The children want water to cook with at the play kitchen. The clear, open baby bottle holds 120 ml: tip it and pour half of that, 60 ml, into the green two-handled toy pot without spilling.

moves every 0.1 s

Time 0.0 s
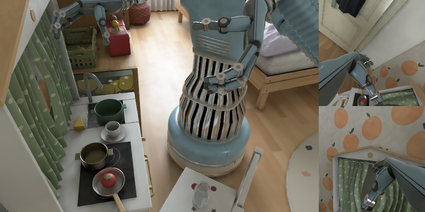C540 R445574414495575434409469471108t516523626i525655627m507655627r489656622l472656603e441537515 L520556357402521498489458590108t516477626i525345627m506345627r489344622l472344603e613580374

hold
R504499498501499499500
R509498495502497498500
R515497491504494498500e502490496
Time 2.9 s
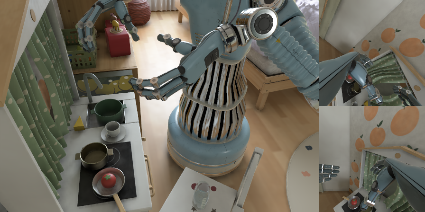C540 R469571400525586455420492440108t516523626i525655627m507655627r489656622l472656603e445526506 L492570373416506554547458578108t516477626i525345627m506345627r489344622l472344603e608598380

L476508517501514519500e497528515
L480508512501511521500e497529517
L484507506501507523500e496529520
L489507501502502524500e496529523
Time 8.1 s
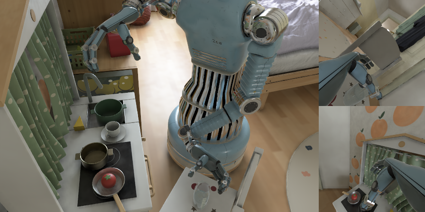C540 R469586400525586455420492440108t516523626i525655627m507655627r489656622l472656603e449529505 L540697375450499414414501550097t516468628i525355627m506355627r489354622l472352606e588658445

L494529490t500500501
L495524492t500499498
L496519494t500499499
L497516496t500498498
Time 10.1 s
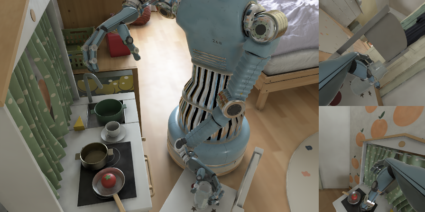C540 R469586400525586455420492440108t516523626i525655627m507655627r489656622l472656603e449529505 L538710371450500414414500550050t520441630i530374630m508374628r488375625l469351604e569656438

Lr500508500
L500498500t500489498l500502501
L500491500l501503501
L500482500r500506500
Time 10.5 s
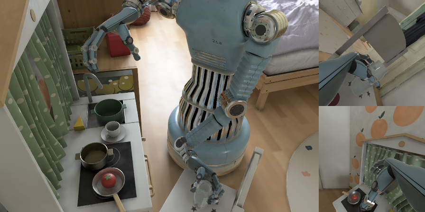C540 R469586400525586455420492440108t516523626i525655627m507655627r489656622l472656603e449529505 L538707371450501413413500550051t520442630i530375630m508375628r487376625l470354605e572656438

L498470502500501500500
L495460504501503498500
L488454509503507496500e540502506
L482452514505511494500e537500505
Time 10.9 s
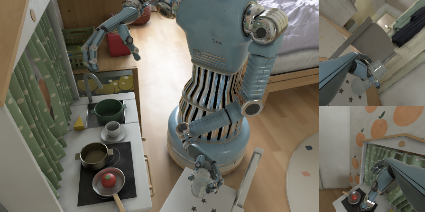C540 R469586400525586455420492440108t516523626i525655627m507655627r489656622l472656603e449529505 L535692373446506416416501554051t520442630i530375630m508375628r487376625l470355605e589658441

L479451516506513493500e531498505
L477451517506513492500e523497503
L476453518505514492500
L475457519505515492500
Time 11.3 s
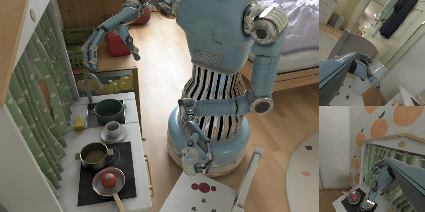C540 R469586400525586455420492440108t516523626i525655627m507655627r489656622l472656603e449529505 L523670382431524432431503572051t520442630i530375630m508375628r487376625l470355605e600657443

L474463521504516491500
L474469522503517491500e504499497
L474474523503517492500e502500495
L474479523502517492500e499500496
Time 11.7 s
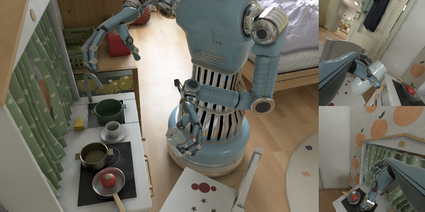C540 R469586400525586455420492440108t516523626i525655627m507655627r489656622l472656603e449529505 L511657393421538453451506587051t520442630i530375630m508375628r487376625l470355605e601657444

L474483524502517492500e498500496
L475487524502517493500
L475490524501518493500
L475492524501518492500
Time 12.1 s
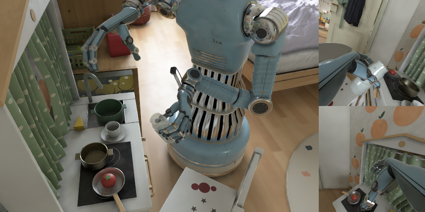C540 R469586400525586455420492440108t516523626i525655627m507655627r489656622l472656603e449529505 L500653405416549476477508597051t520442630i530375630m508375628r487376625l470355605e600657442

L475493525501517492500
L475494525501517493500
L475495525501518493500e488501489
L475495525502518492500e485501488
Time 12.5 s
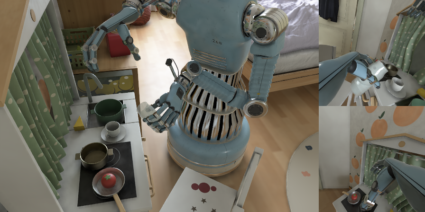C540 R469586400525586455420492440108t516523626i525655627m507655627r489656622l472656603e449529505 L489651417420560498504508600051t520442630i530375630m508375628r487376625l470355605e595657439

L475495524502517492500e481501490
L475495524501517493500
L477495522501516493500
L481495519501513494500
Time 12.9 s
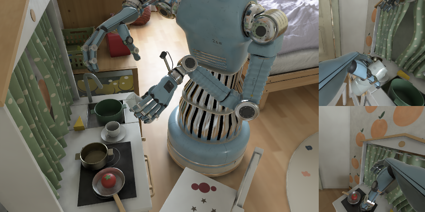C540 R469586400525586455420492440108t516523626i525655627m507655627r489656622l472656603e449529505 L478650429429568518529504596051t520442630i530375630m508375628r487376625l470355605e586658436

L486496514501510496500
L490498509501507497500
L495498505
L499499502500501500500
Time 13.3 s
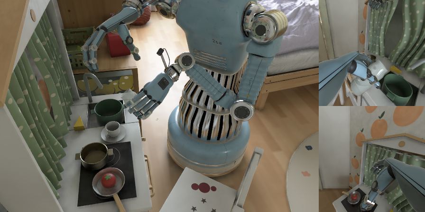C540 R469586400525586455420492440108t516523626i525655627m507655627r489656622l472656603e449529505 L475649432434571525537502593051t520442630i530374630m508375628r487376625l470355605e581657434

L501499500
hold
hold
hold
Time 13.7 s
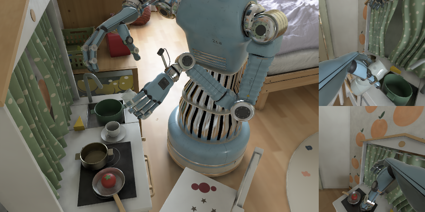C540 R469586400525586455420492440108t516523626i525655627m507655627r489656622l472656603e449529505 L475649432433570525537502593051t520442630i530374630m508375628r487376625l470355605e581657434

L496501501499500497500
L490502503497500494500
L483502505495501490500
L480503506495501487500
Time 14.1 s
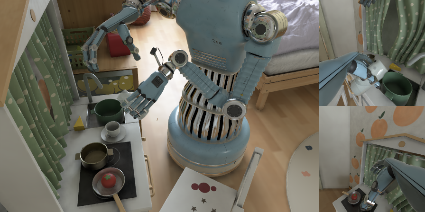C540 R469586400525586455420492440108t516523626i525655627m507655627r489656622l472656603e449529505 L470651434442579521538503593051t520442630i530374630m508375628r487376625l470355605e574656435

L480504506495501487500e462491498
L483504506494501488500e464489490
L489502504495501490500e472490490
L494500503497501492500e480492493
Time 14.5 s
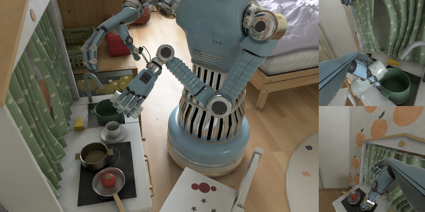C540 R469586400525586455420492440108t516523626i525655627m507655627r489656622l472656603e449529505 L464653436456589515539503592051t520442630i530374630m508375628r487376625l470355605e559652433

L498499501498500494500e485493493
L499498501499500495500e487494493
L499498500499500495500e488494493
L499498500498500495500e489493493
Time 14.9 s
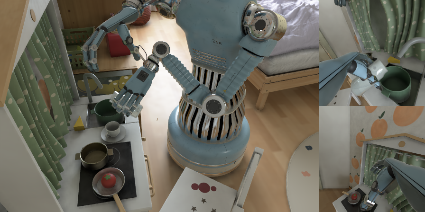C540 R469586400525586455420492440108t516523626i525655627m507655627r489656622l472656603e449529505 L464653436464592513539502592051t520442630i530374630m508375628r487376625l470355605e552649431

L499498500498500495500e489493493
L499498501498501495500e489493494
L500499501498501495500e489493494
L500498501498500495500e489493494
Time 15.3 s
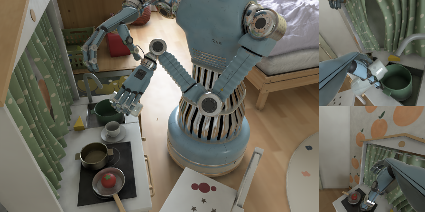C540 R469586400525586455420492440108t516523626i525655627m507655627r489656622l472656603e449529505 L464653436471595511540502592051t520442630i530374630m508375628r487376625l470355605e548646428

L499498500498500495500e488492495
L499498500499500495500
L499498500499500495500
L499499501498500495500e495499509
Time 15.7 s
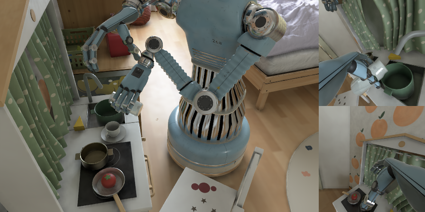C540 R469586400525586455420492440108t516523626i525655627m507655627r489656622l472656603e449529505 L463652436478597508540501592051t521442630i530374630m508375628r487376625l470355605e543644427

L499499501498500495500e498502514
L499498501498500495500e498502515
L499499500498500496500e498501514
L499499500498500496500e498501514
